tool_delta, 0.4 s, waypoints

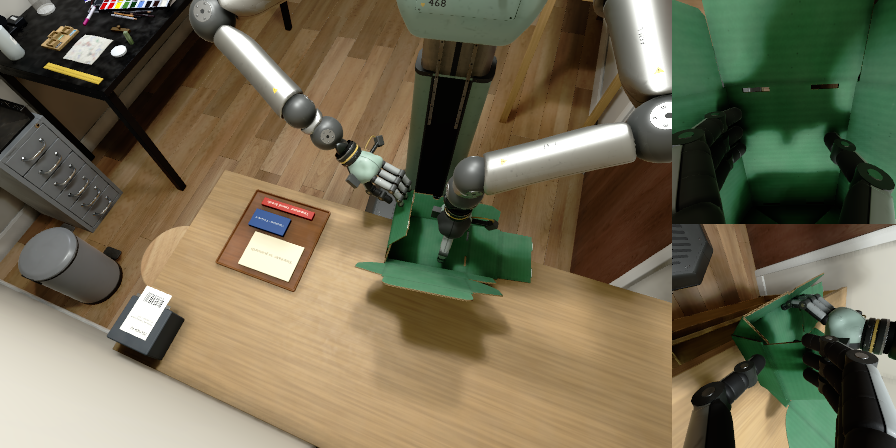R 68 841 527, 67 65 -36, 57 -76 -32, 42, tips 0 -31 145, 23 29 146, 0 29 147, -23 29 147. L 201 934 447, -1 100 1, -36 1 -93, 94, tips 0 56 145, 23 -55 146, 0 -56 147, -23 -53 147. Base. Camera 1774, -8 88 47, 100 9 0

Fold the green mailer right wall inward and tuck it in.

R496498498501498502501t500500500i500501501m500501500r500500500 L504494514499500502504t500497500i500501501m500493499r500491500 B500500500
